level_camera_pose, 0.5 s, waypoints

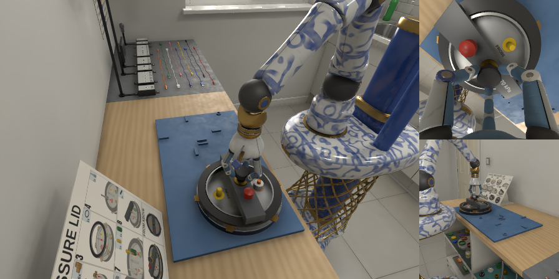R 109 514 463, 0 100 -1, -60 1 80, 38, tips 0 -27 146, 24 13 146, -24 13 146. Base. Camera 639, 2 64 76, 100 -3 0
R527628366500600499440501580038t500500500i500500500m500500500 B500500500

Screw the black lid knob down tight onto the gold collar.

R527628366500600499549501587023t500511495i486493494m514491494
